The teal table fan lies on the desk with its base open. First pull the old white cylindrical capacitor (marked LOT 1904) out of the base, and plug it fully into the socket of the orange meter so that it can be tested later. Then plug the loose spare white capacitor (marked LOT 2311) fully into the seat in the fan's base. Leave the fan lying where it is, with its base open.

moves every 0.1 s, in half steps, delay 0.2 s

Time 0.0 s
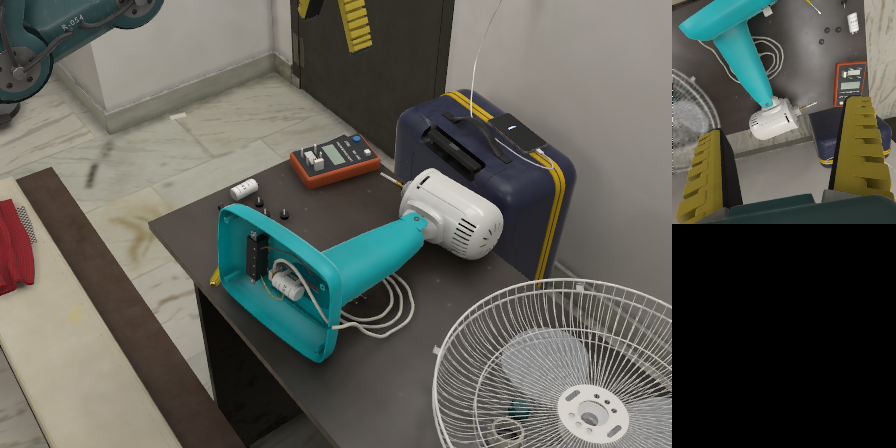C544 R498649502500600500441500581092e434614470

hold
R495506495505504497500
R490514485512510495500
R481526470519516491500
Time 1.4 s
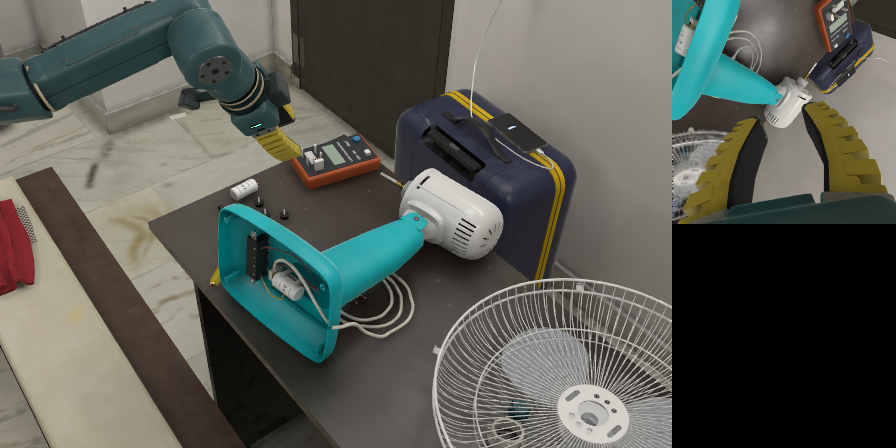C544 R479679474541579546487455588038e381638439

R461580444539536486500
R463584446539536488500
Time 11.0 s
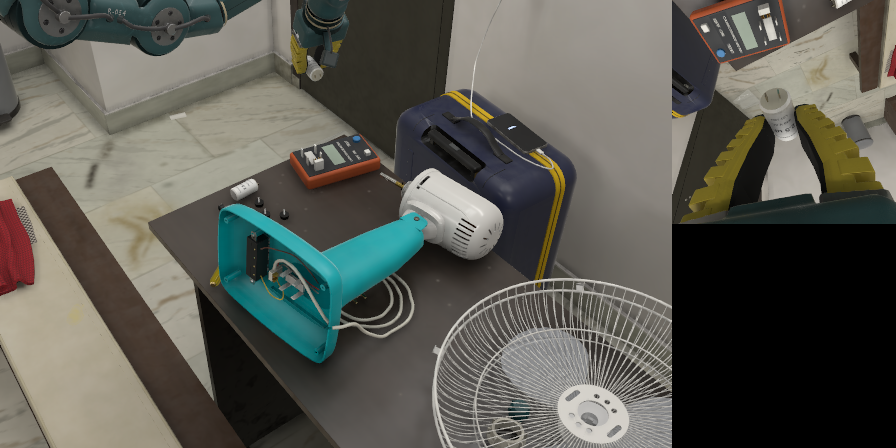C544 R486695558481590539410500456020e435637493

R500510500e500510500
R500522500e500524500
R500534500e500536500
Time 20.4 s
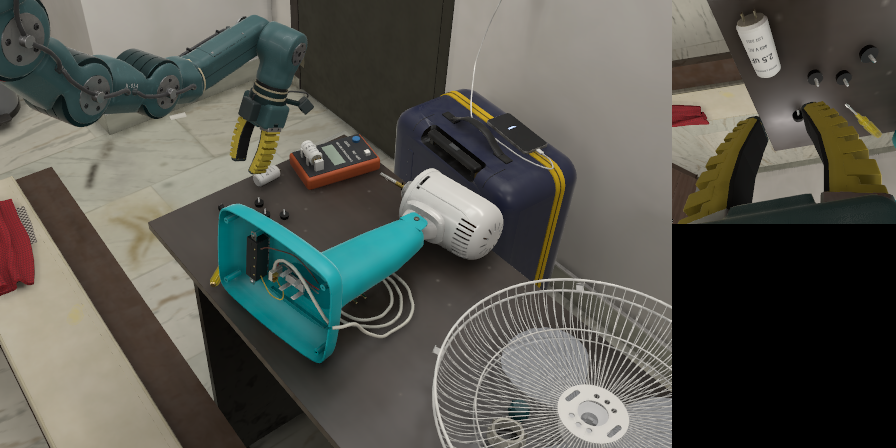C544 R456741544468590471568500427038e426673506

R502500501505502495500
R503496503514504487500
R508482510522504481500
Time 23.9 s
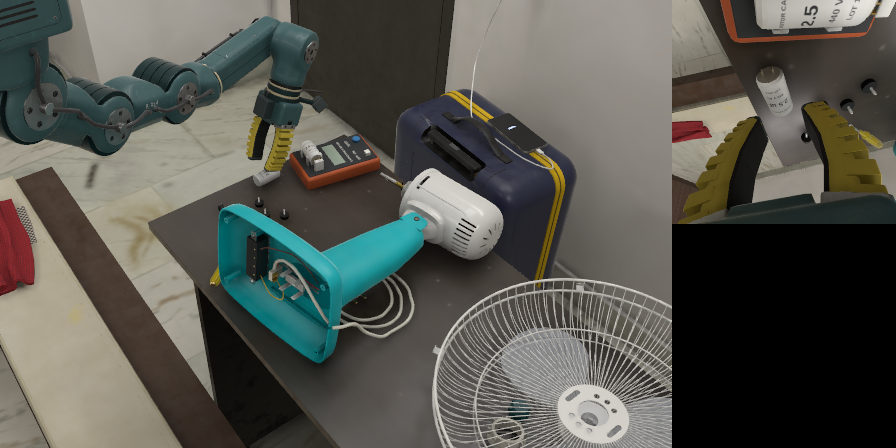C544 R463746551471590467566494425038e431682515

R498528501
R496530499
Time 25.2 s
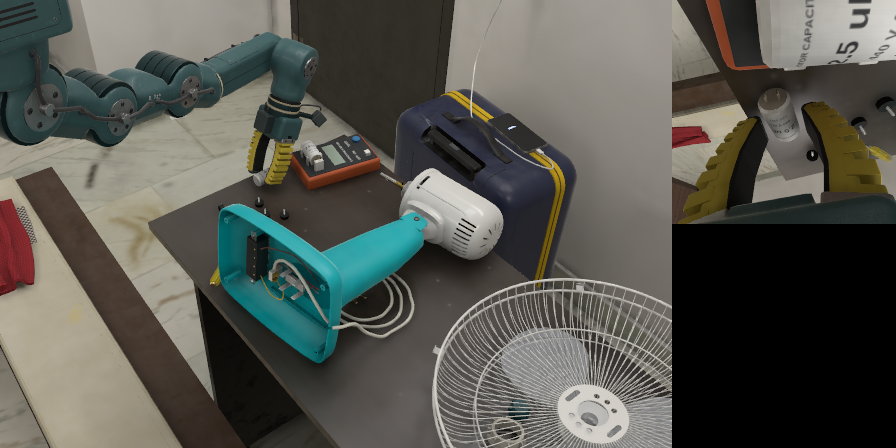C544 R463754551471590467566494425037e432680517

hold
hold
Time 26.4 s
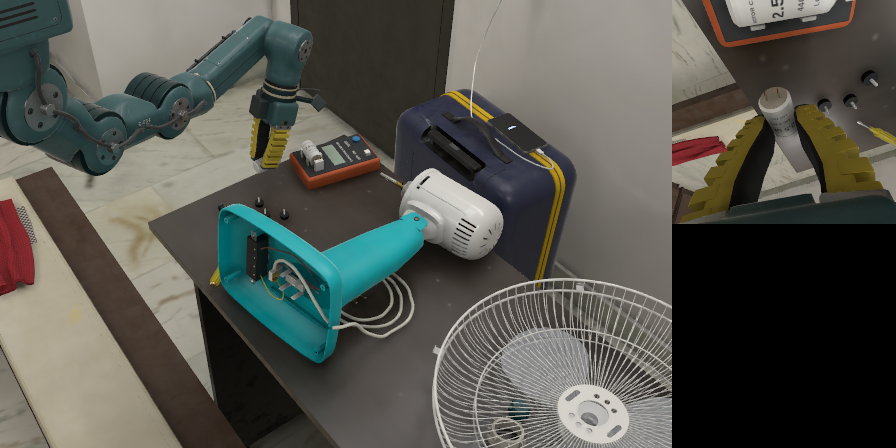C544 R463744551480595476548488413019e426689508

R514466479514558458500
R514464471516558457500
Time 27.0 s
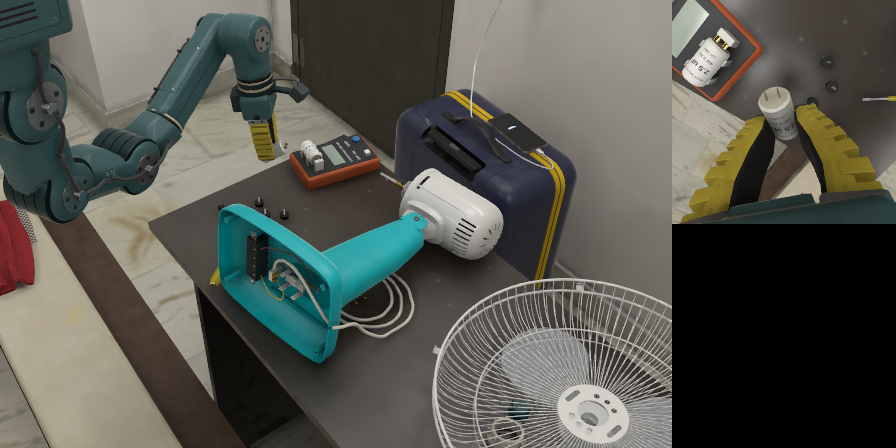C544 R468731542518598496482500402019e414701490

R524452442525558461500
R526452435527558464500
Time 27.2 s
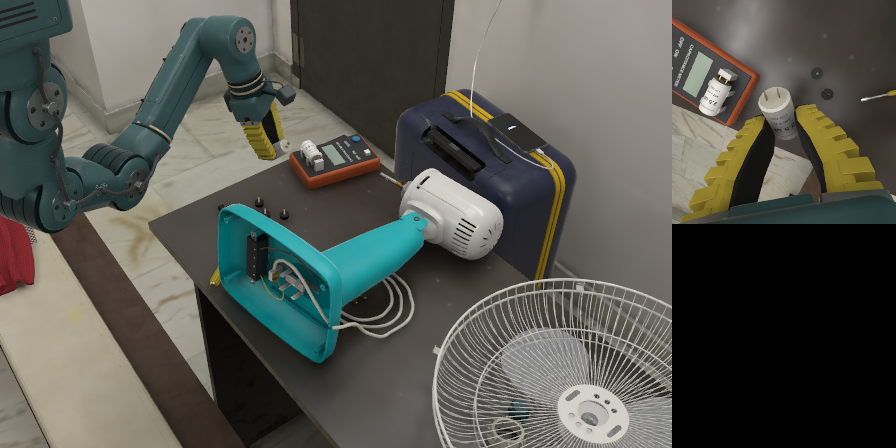C544 R470726536532595500461513409019e411704484

R528452429528560464500
R527450423532560467500
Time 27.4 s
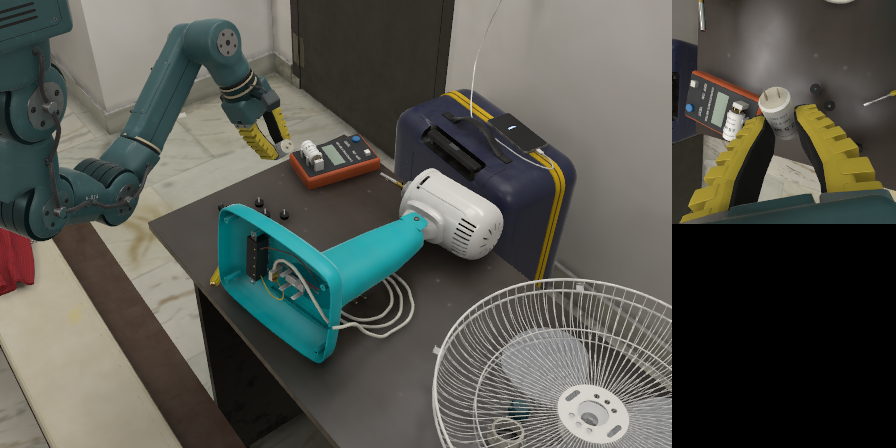C544 R473721529545589502446528421019e408706478

R527448416535558470500
R527450410537558473500
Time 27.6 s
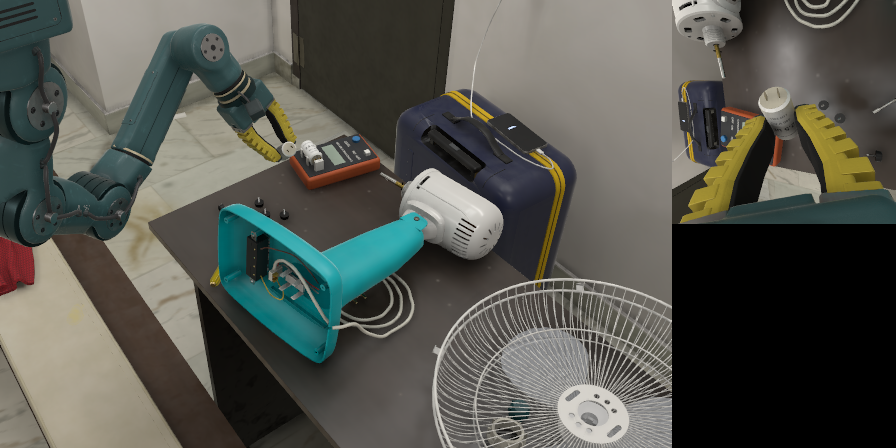C544 R476715521556583501434545439019e406708472

R525452407538556475500
R525454407539554478500
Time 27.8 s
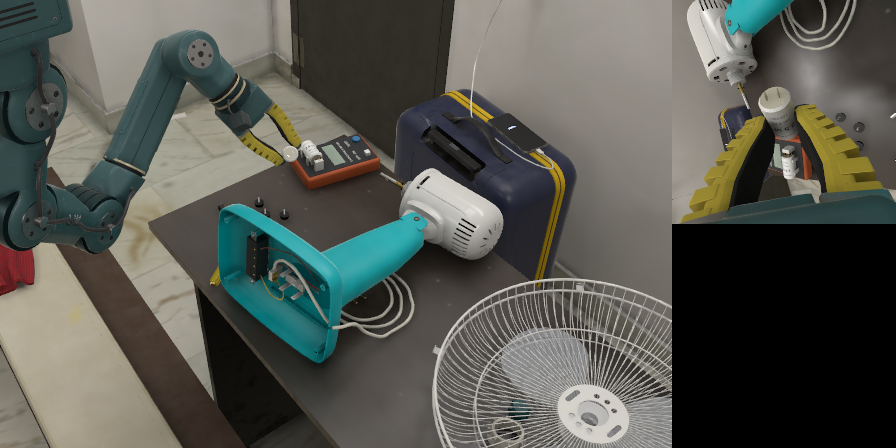C544 R479710511564577500429559462019e404710467

R524456405539550480500
R521458402540546482500
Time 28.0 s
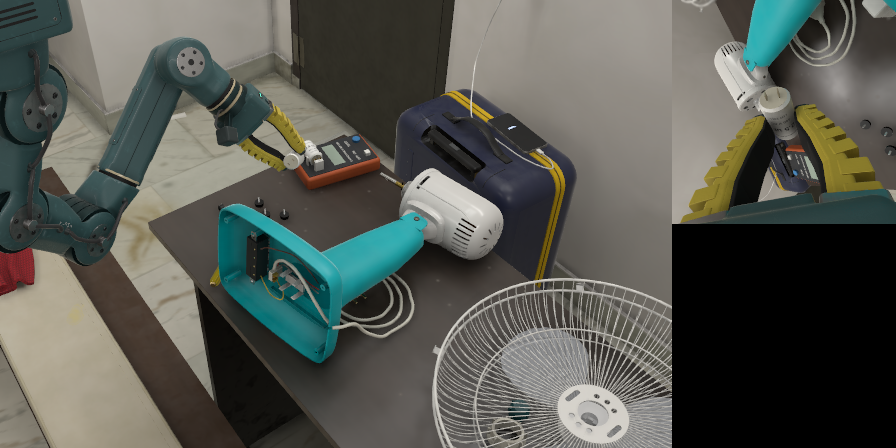C544 R482704501570572498429569486019e402710463

R519462401542544484500
R517464401543542487500
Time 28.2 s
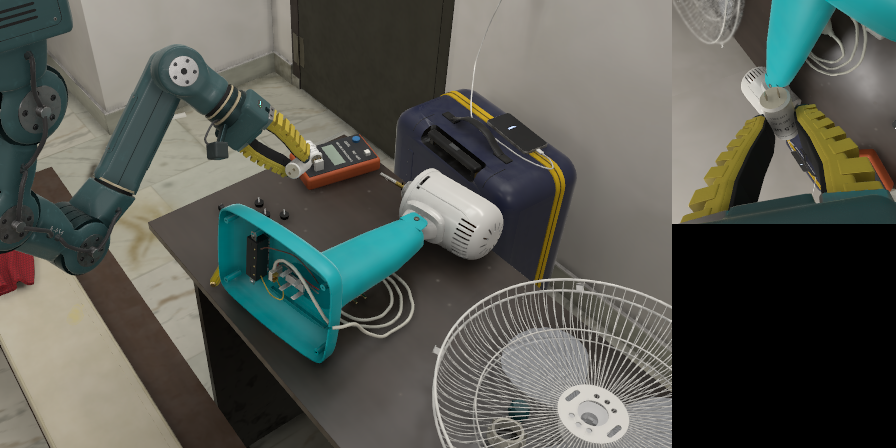C544 R484700491574568496433574510019e400711459

R515466400545540487500
R510470397546538490500
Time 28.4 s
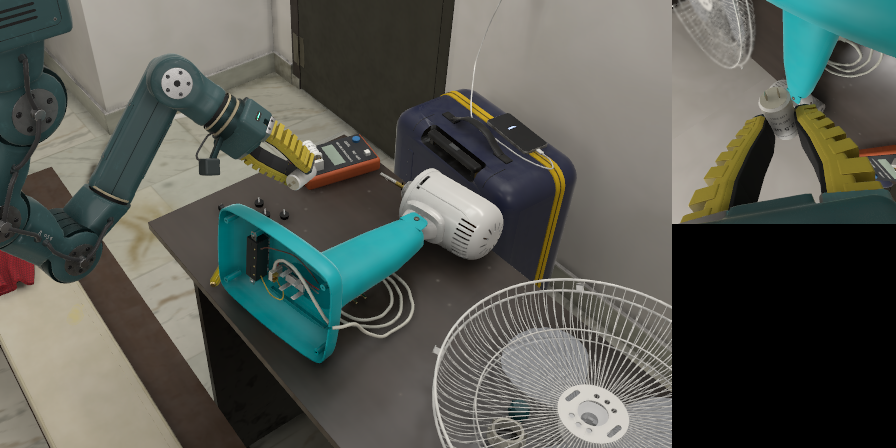C544 R486696480576565496440573532019e398711456

R506474396546536490500
R502480395548534492500
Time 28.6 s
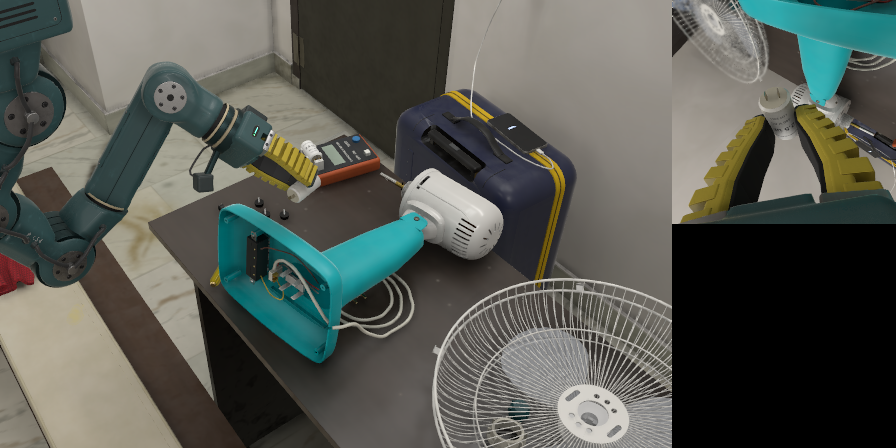C544 R487692469578562496449567553019e396711455

R498486394550534493500
R490494394552532493500
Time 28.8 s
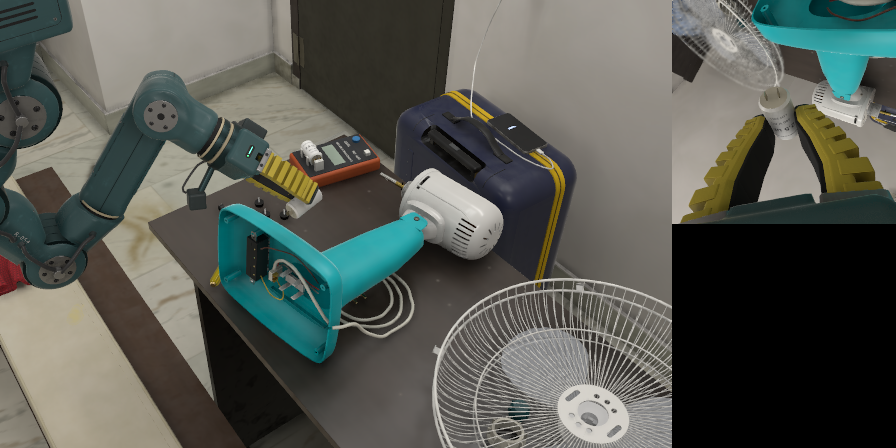C544 R488690457579561497458557571019e394711455

R481502395554530494500
R471514401557528495500
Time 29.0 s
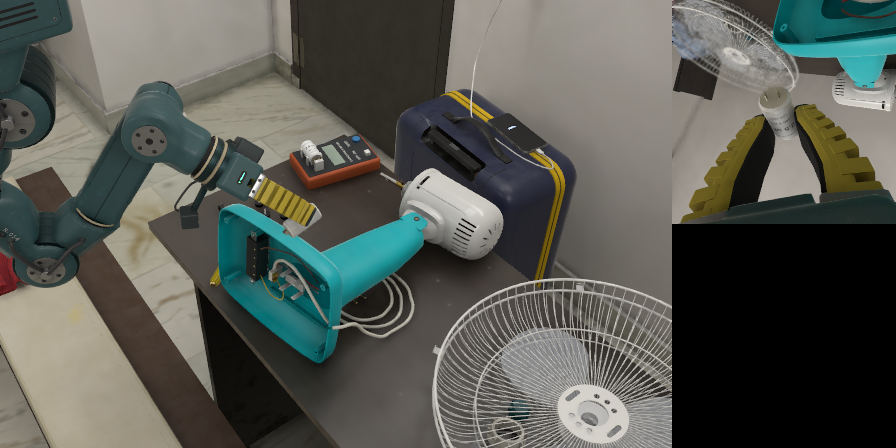C544 R487689446581559500469543585019e392711456

R461526406560528494500
R449542422560526494500
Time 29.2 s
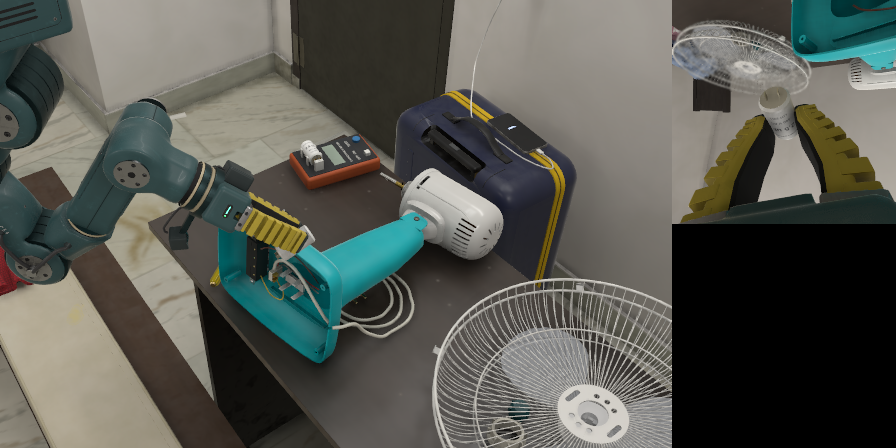C544 R484690435582557504479523595019e391711458

R438558439561524496500
R435570466561520496500
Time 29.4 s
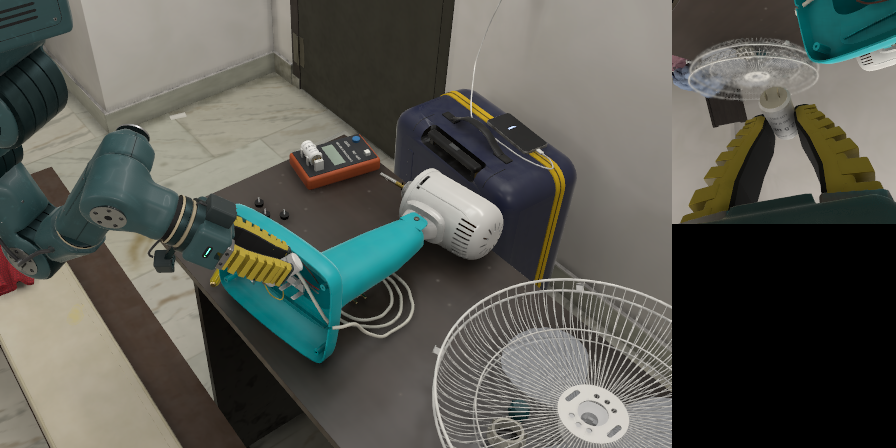C544 R479695426584554509489501599019e389711462

R434578490559518496500
R438582514559516496500
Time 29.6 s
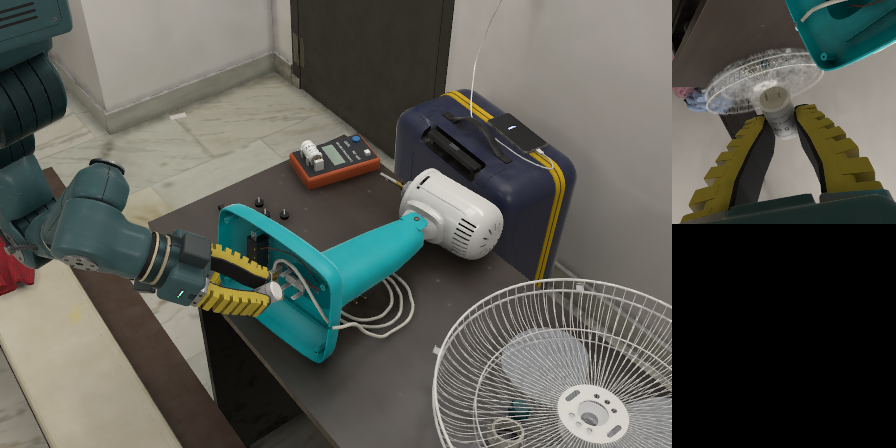C544 R472702421585550514497478598019e387711469

R446584531559514496500
R458580549561512496500
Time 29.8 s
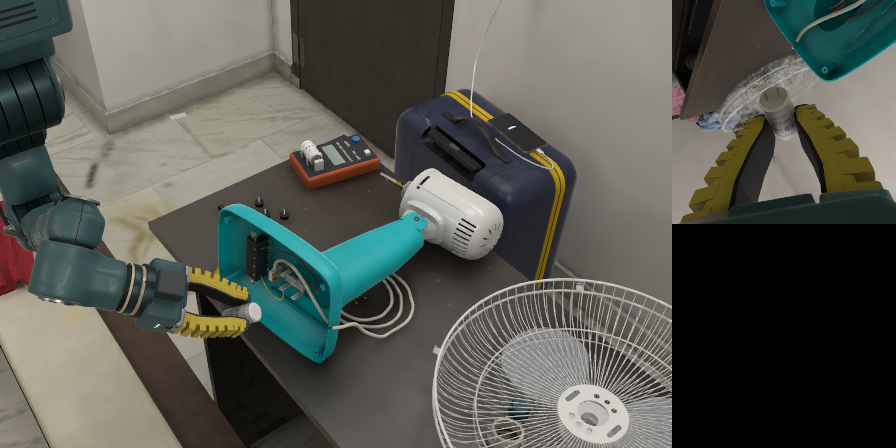C544 R465711422587545519503457590019e386710477

R469578562565512497500
R486570573569510496500
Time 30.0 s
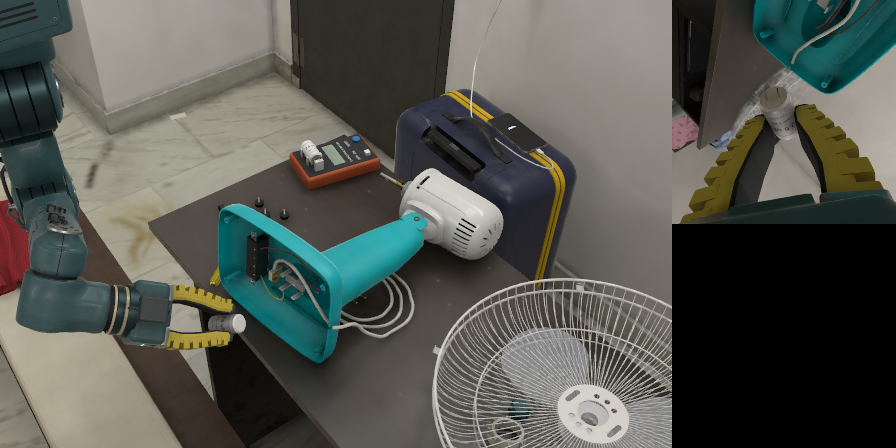C544 R460720427589538524506437578019e386708486

R504562582571508497500
R520546578567508498500
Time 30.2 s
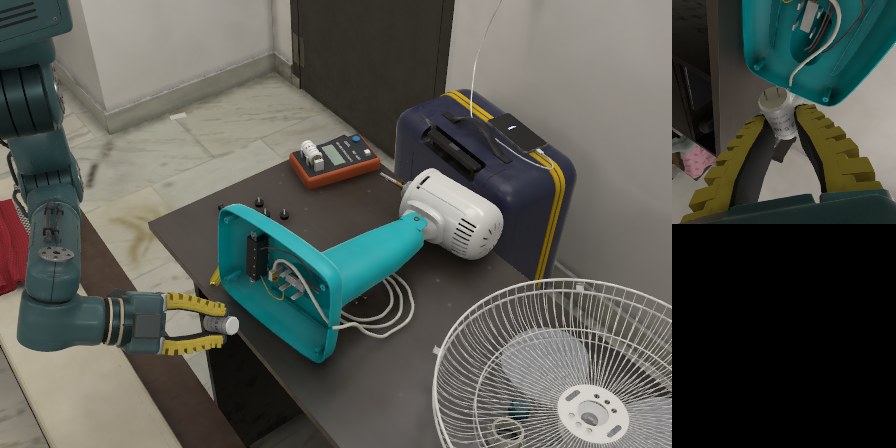C544 R458728435591530529508419558019e386706492

R528532570561506498500
R529518552548504499500
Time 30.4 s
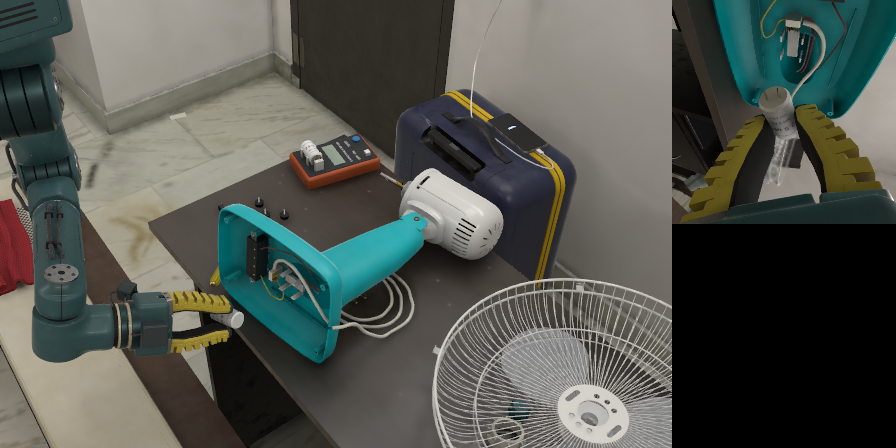C544 R460733444592521533509407535019e382704495

R526510534534504499500
R516504517519502499500
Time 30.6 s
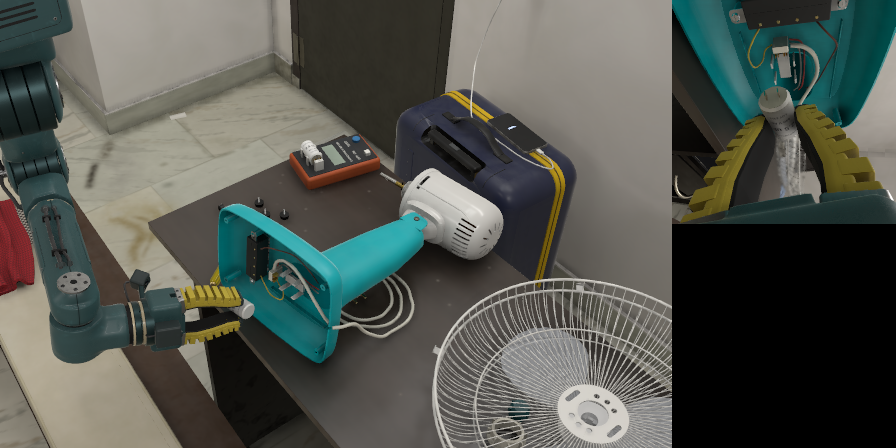C544 R463735450592514535508402516019e377704495

R507500506
hold
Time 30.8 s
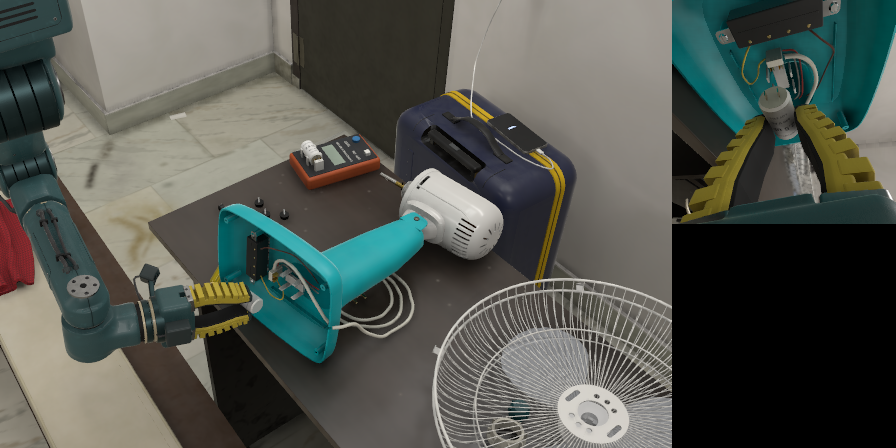C544 R465736453593511536508401508019e374703494

hold
hold
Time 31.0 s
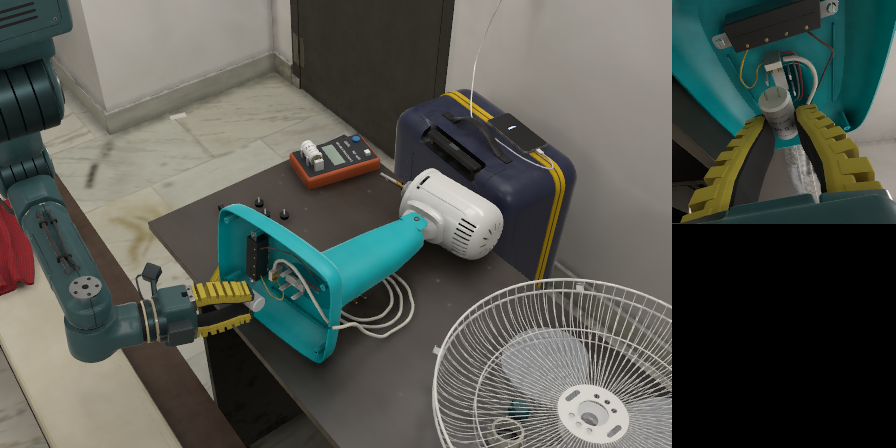C544 R465736453593510536508401508019e374703494

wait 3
R502498499
hold
R500500500
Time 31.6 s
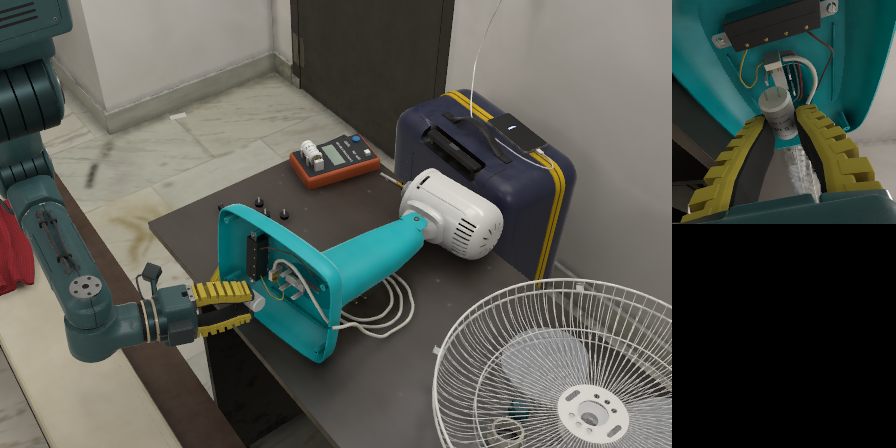C544 R465736453593510536508401508019e374704493

hold
R504502501
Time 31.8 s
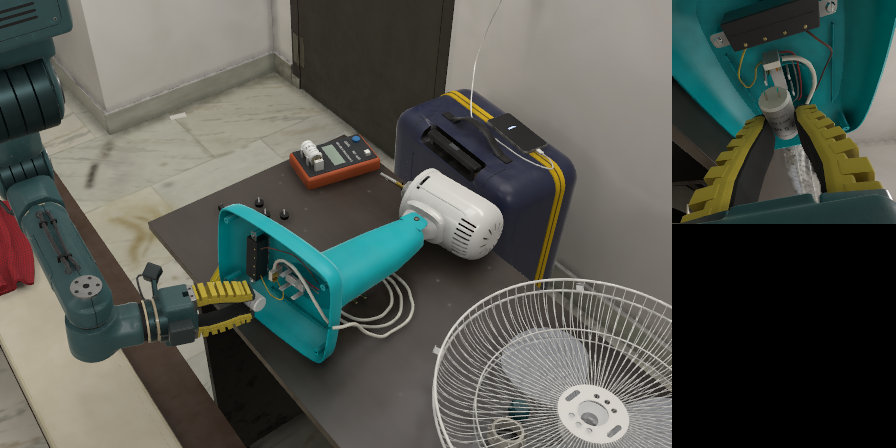C544 R465736452593511536508401508019e374704493

R519502505
R533504509
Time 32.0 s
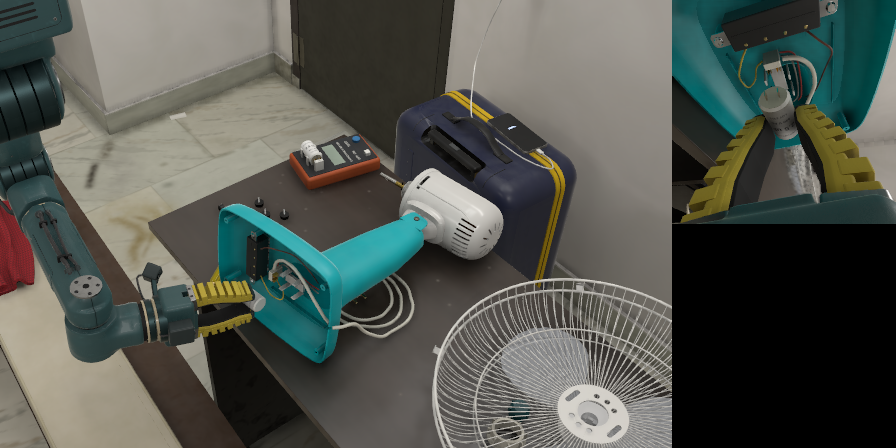C544 R465736453593510536508401508019e374704493

R539504509502502501500
R540504507
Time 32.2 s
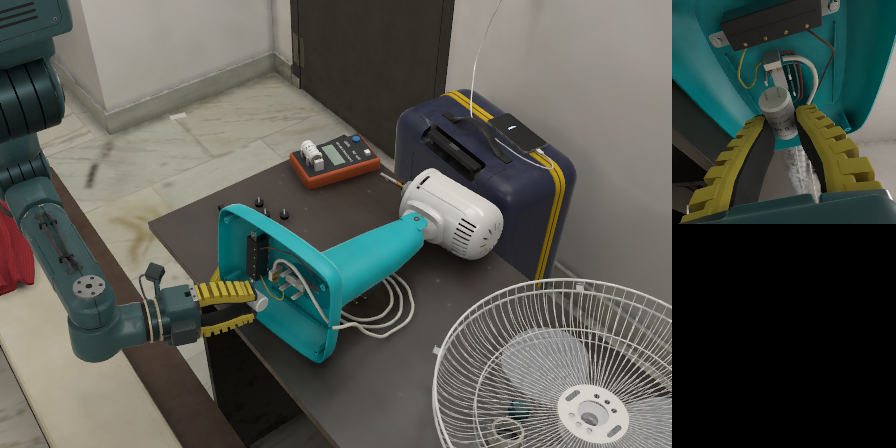C544 R468736453593510536508401508019e370704489

R533502507
R524502511499502502500
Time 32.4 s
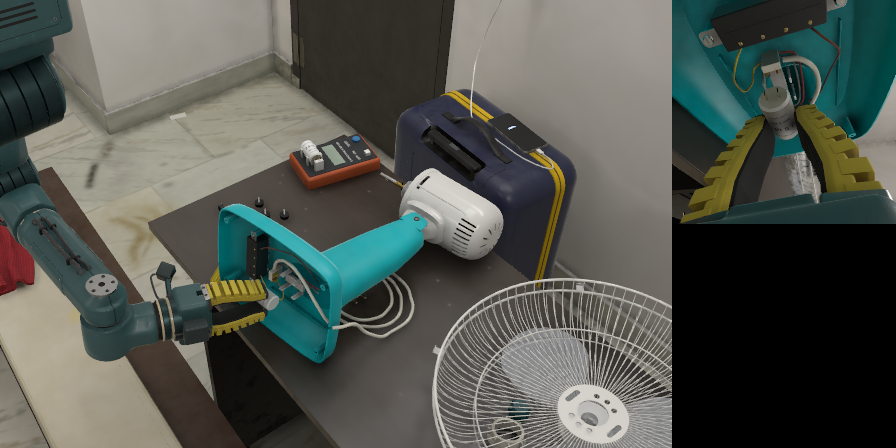C544 R473737454593510536508401507019e368706484

R517502513
R511502513
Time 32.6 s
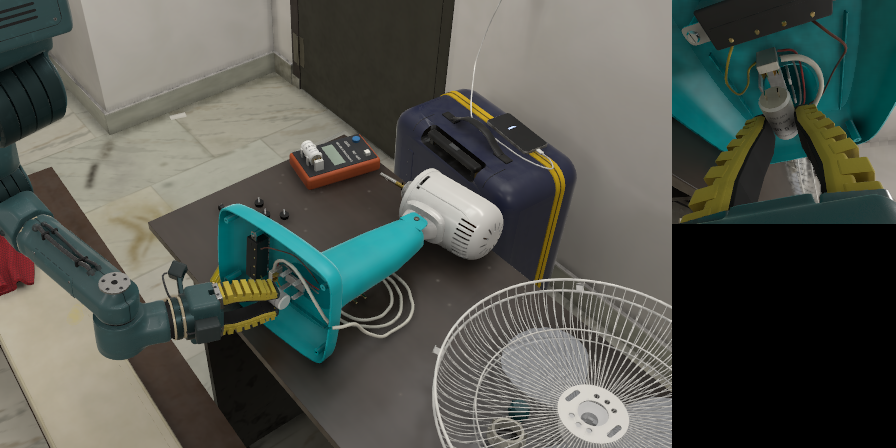C544 R476737455593510535508401507019e366706480

R508502510
R505502512
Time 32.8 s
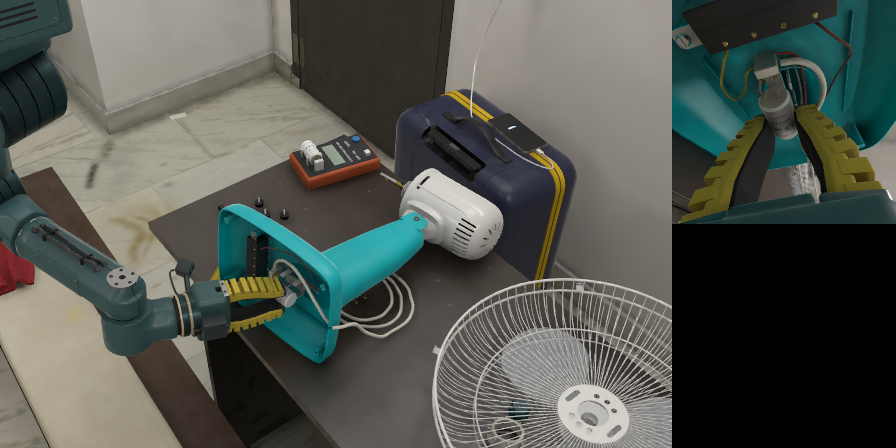C544 R478737457593511535509401507019e364706478

R503500511
R502500509
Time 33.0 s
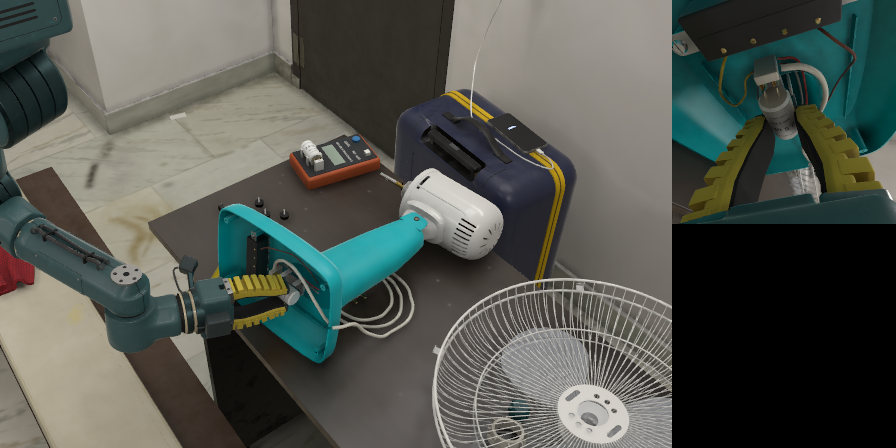C544 R478737458593511535509401507019e363706477

hold
hold
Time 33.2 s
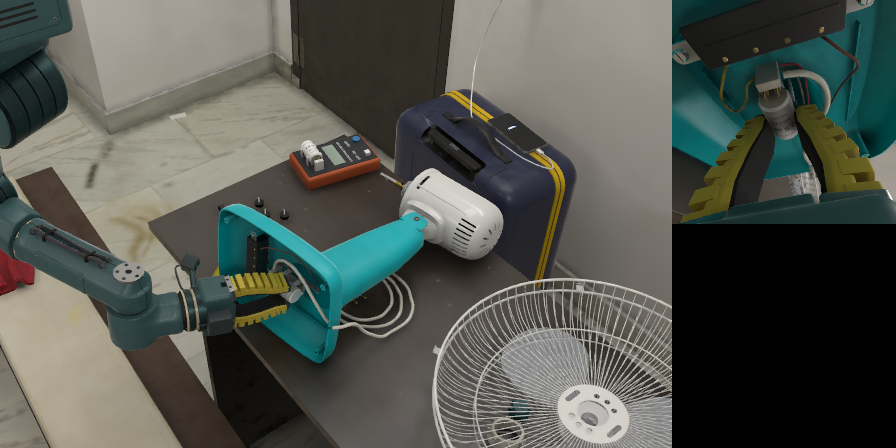C544 R479737459593511534509401507019e363706476

R501504504
R505508505
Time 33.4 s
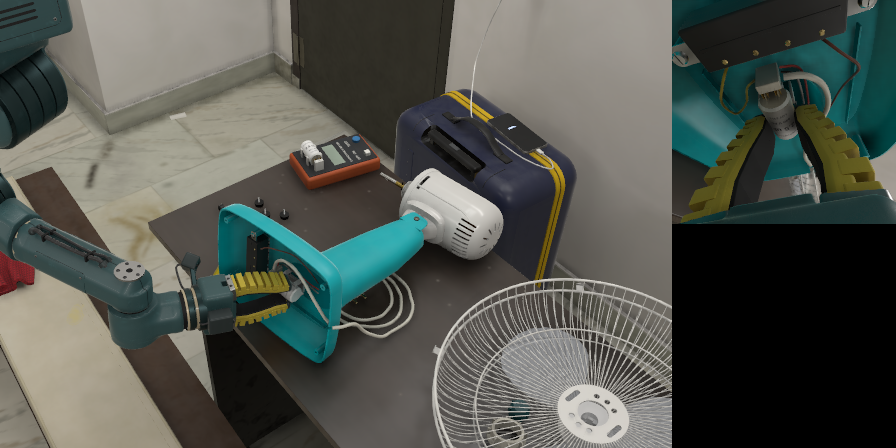C544 R479737459593511535509401507019e363706476

R506510508500500500500
R504512507
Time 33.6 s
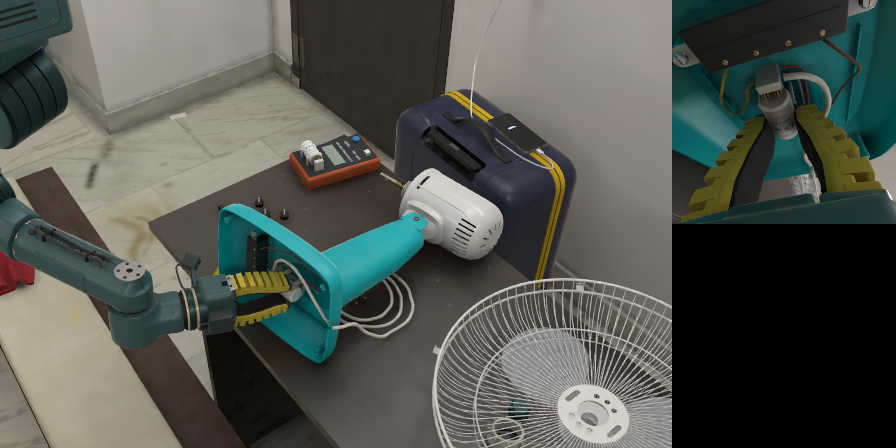C544 R479738459593511534509401507019e363706475

R508514510
R509514513
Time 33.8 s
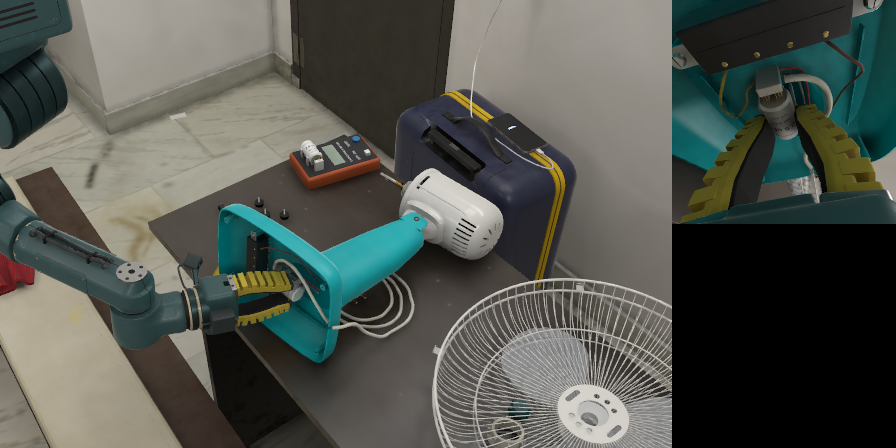C544 R480738460593510534508401507020e363706474

R509514513
hold
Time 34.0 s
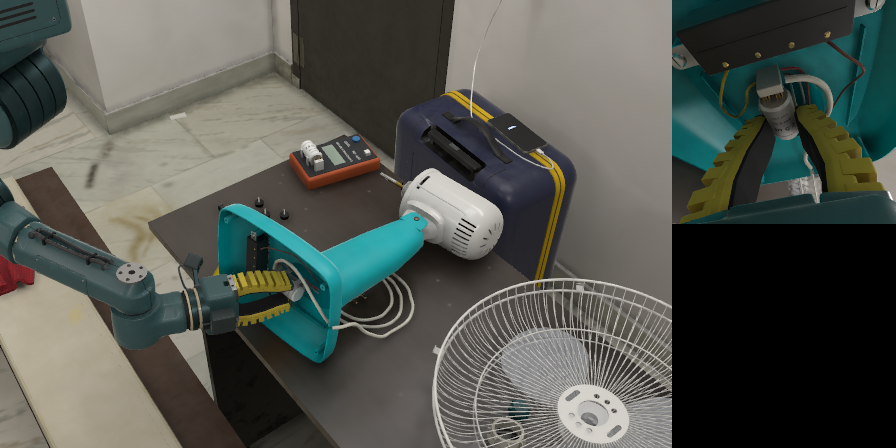C544 R480738460593510534508401507020e362706474

Re496512491
hold
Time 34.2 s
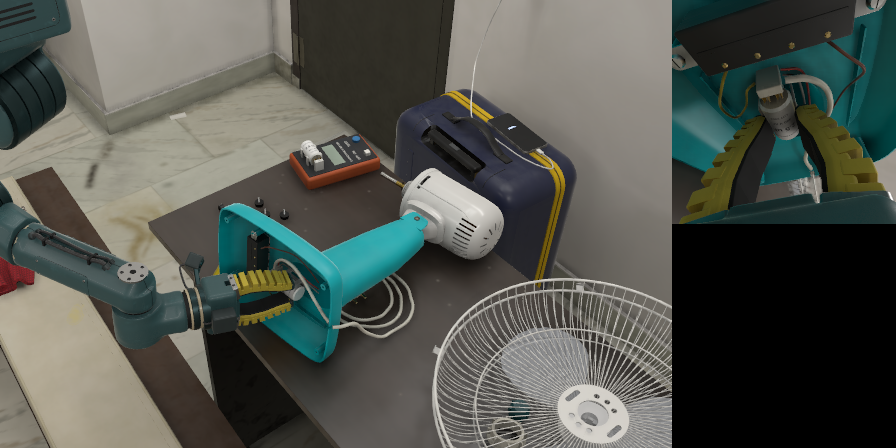C544 R480738460593509534507401507020e362706473

hold
R504508507
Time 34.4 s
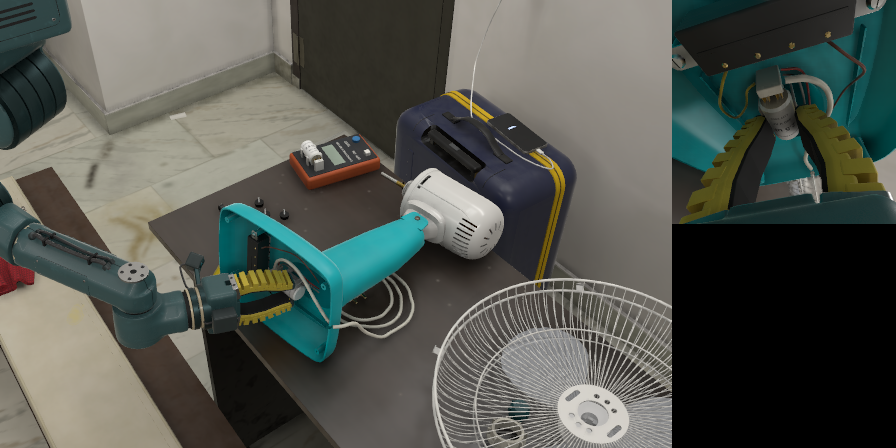C544 R480738460593509534507401507020e362707473

R501502504
R498500499
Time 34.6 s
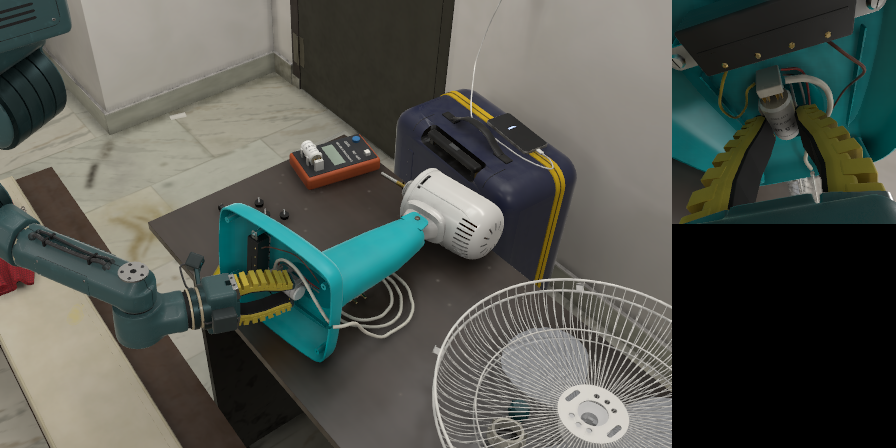C544 R480738460593509534507401507020e362707473

R497500497
R497500497
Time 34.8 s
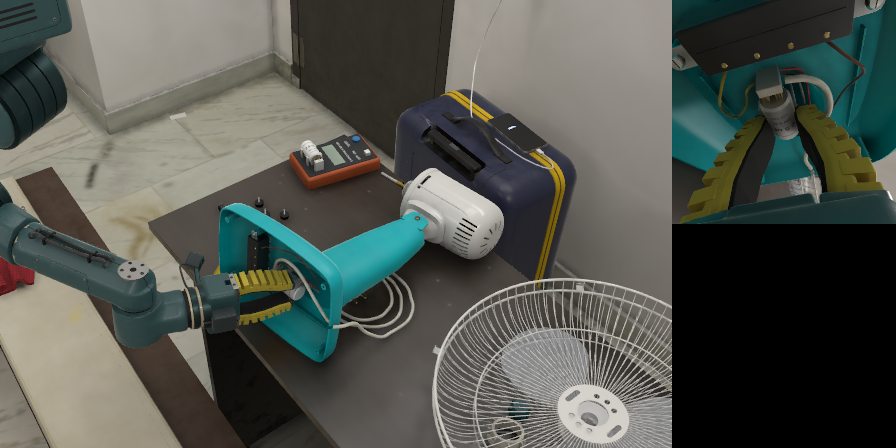C544 R480738460593511534509401507019e362706474

hold
hold
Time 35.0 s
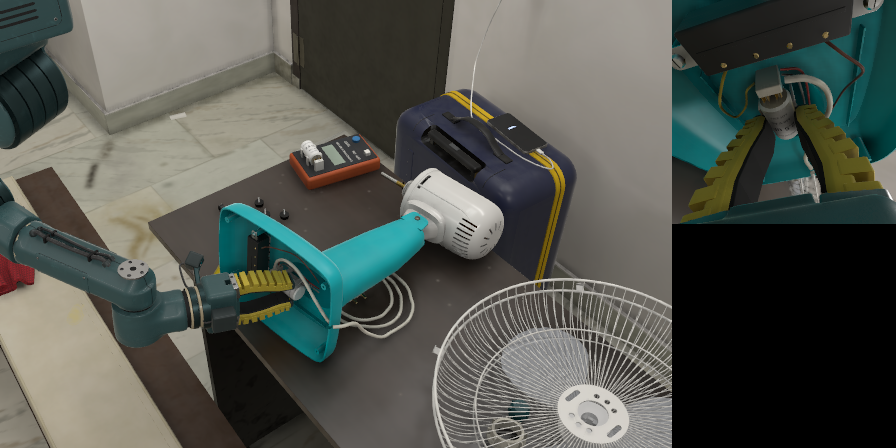C544 R480738460593511535509401507019e362707474

R498500499
R499500502500500500526
